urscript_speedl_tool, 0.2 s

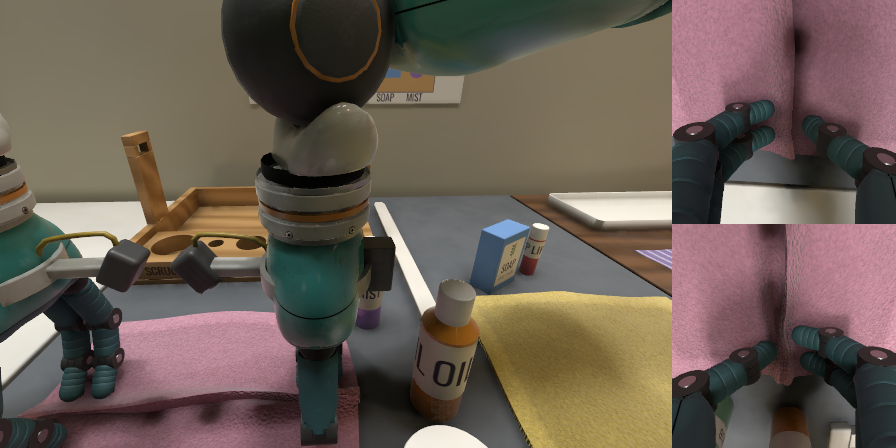R -13 219 154, -1 100 1, -6 -1 100, 14, tips 0 -14 142, 12 14 145, -12 20 145. L -198 217 146, -1 100 1, 7 1 -100, 21, tips 0 23 146, 12 -16 148, -12 -15 147. Base. Head -9 26. Camera 997, 0 43 90, 100 0 0

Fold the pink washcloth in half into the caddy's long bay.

speedl(in_tool([0.000, 0.000, 0.000, 0.00, 0.00, 0.00]), a=5) # right
rq_move(255) # right
set_thumb([0.000, 0.018, -0.001]) # right
set_index([0.000, -0.015, 0.002]) # right
set_middle([0.000, -0.012, 0.000]) # right
speedl(in_tool([0.000, 0.000, 0.000, 0.00, 0.00, 0.00]), a=5) # left
rq_move(245) # left
set_thumb([0.000, -0.007, -0.007]) # left
set_index([0.000, -0.002, -0.006]) # left
set_middle([0.000, 0.012, -0.007]) # left
set_base([0.000, 0.000, 0.00])
set_head([0.00, 0.00])
